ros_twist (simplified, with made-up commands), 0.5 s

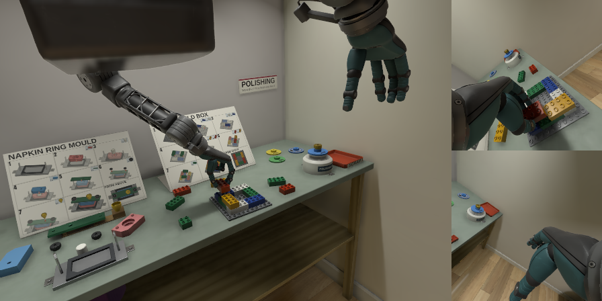R 388 -114 354, 0 0 -100, 100 0 0, 96, tips 15 -12 123, 21 106 124, 4 106 125, -13 107 122. L 259 276 77, 0 0 -100, -100 6 0, 27, tips 14 -24 124, 23 -65 126, 6 -66 125, -10 -43 56. Base. Camera -63 -375 430, 45 84 -32, 86 -50 -9

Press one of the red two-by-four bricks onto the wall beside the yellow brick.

right_twist: {linear: {x: 0.000, y: 0.000, z: 0.000}, angular: {x: 0.00, y: 0.00, z: 0.00}}
right_gripper: {position: 0.096}
right_thumb: {thumb_x: 0.000, thumb_y: 0.000, thumb_z: 0.000}
right_index: {index_x: 0.000, index_y: 0.000, index_z: 0.000}
right_middle: {middle_x: 0.000, middle_y: 0.000, middle_z: 0.000}
right_ring: {ring_x: 0.000, ring_y: 0.000, ring_z: 0.000}
left_twist: {linear: {x: -0.006, y: 0.007, z: -0.007}, angular: {x: 0.00, y: 0.00, z: 0.07}}
left_gripper: {position: 0.012}
left_thumb: {thumb_x: 0.000, thumb_y: 0.000, thumb_z: 0.000}
left_index: {index_x: 0.000, index_y: 0.000, index_z: 0.000}
left_middle: {middle_x: 0.000, middle_y: 0.000, middle_z: 0.000}
left_ring: {ring_x: 0.000, ring_y: 0.000, ring_z: 0.000}
cmd_vel: {linear: {x: 0.000, y: 0.000}, angular: {z: 0.000}}
